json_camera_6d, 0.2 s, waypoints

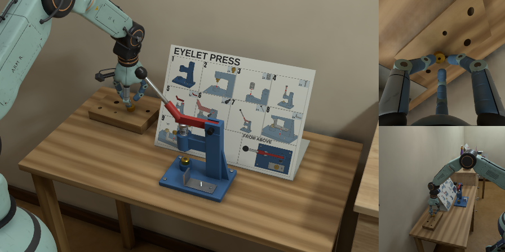R -187 -85 1645, -6 70 71, 8 -71 70, 25, tips 0 -21 146, 18 10 147, -17 10 146. Base. Camera 1748, -4 -81 -59
{"arm": {"position": [-0.187, -0.085, 1.645], "rotation": [-0.995, -0.099, 0.018, 0.084, -0.708, 0.701], "gripper": 0.025, "thumb": [0.000, -0.021, 0.146], "index": [0.018, 0.010, 0.147], "middle": [-0.017, 0.010, 0.146]}, "base": [0.000, 0.000, 0.000]}

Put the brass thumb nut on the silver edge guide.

{"arm": {"position": [-0.186, -0.073, 1.653], "rotation": [-0.995, -0.099, 0.021, 0.085, -0.710, 0.699], "gripper": 0.029, "thumb": [0.000, -0.023, 0.146], "index": [0.020, 0.012, 0.147], "middle": [-0.020, 0.012, 0.146]}, "base": [0.000, 0.000, 0.000]}
